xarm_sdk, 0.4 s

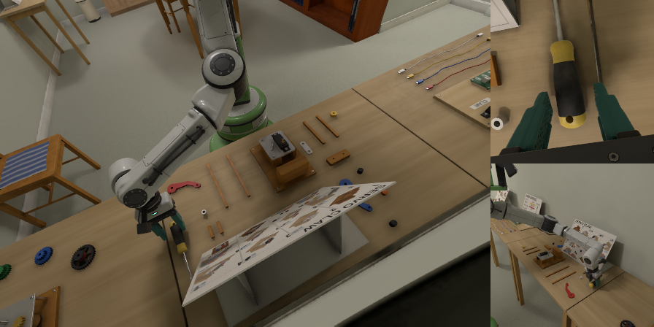R 896 -221 37, 28 10 -96, 34 -94 0, 50. Base. Camera 1143 67 648, -58 -6 -81, 11 98 -15
arm.set_servo_cartesian([895.5, -221.0, 37.2, 179.7, -17.0, 20.2])
arm.set_gripper_position(449)
base.move(0.0, 0.0, 0.0)

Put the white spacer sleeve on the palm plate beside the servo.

arm.set_servo_cartesian([861.5, -176.4, 77.6, 179.5, -17.4, 5.5])
arm.set_gripper_position(337)
base.move(-0.1, 0.0, 0.0)
